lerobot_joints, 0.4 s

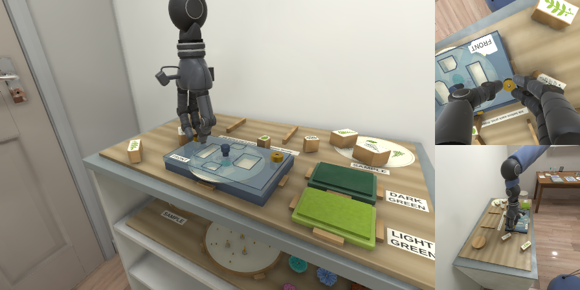R joints 87 43 -107 108 -72 -8 86, 689 -231 71, -1 0 -100, 36 93 0, 17, tips 0 -20 175, 15 19 178, -15 19 177. Torso joints 812. Camera 321 -587 276, 70 57 -43, 61 -79 -5
{"j1.pos": 87.2, "j2.pos": 42.9, "j3.pos": -107.2, "j4.pos": 108.4, "j5.pos": -72.5, "j6.pos": -7.9, "j7.pos": 85.9, "grip.pos": 11, "thumb_x.pos": 0.0, "thumb_y.pos": -20.5, "thumb_z.pos": 175.4, "index_x.pos": 15.2, "index_y.pos": 18.9, "index_z.pos": 177.6, "middle_x.pos": -15.2, "middle_y.pos": 18.5, "middle_z.pos": 177.3, "t1.pos": 811.7}

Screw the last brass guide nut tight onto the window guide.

{"j1.pos": 88.7, "j2.pos": 43.6, "j3.pos": -106.8, "j4.pos": 108.8, "j5.pos": -73.6, "j6.pos": -6.4, "j7.pos": 84.5, "grip.pos": 22, "thumb_x.pos": 0.0, "thumb_y.pos": -28.3, "thumb_z.pos": 176.3, "index_x.pos": 15.2, "index_y.pos": 28.6, "index_z.pos": 178.5, "middle_x.pos": -15.2, "middle_y.pos": 27.9, "middle_z.pos": 178.3, "t1.pos": 811.9}
